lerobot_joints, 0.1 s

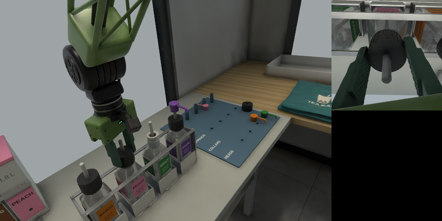R joints -13 34 99 0 47 163, 833 173 171, 0 -1 -100, -50 86 0, 46. Torso joints 543. Base. Camera 440 238 500, 78 -39 -49, -51 -85 -13
{"j1.pos": -12.7, "j2.pos": 34.1, "j3.pos": 99.0, "j4.pos": -0.4, "j5.pos": 47.2, "j6.pos": 162.8, "grip.pos": 44, "t1.pos": 543.1, "forward.pos": 0.0, "left.pos": 0.0, "turn_left.pos": 0.0}

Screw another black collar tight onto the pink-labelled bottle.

{"j1.pos": -12.7, "j2.pos": 34.2, "j3.pos": 99.0, "j4.pos": -0.4, "j5.pos": 47.1, "j6.pos": 168.3, "grip.pos": 57, "t1.pos": 543.0, "forward.pos": 0.0, "left.pos": -0.1, "turn_left.pos": 0.0}
